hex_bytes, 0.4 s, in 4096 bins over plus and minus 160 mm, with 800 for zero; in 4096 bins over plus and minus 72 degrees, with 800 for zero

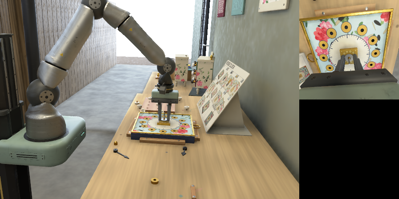R 73 397 1100, 0 100 0, -100 0 10, 25. Base. Camera 453, 1 28 96, 100 -3 0

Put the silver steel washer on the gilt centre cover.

80080180A800800800A9F800800800
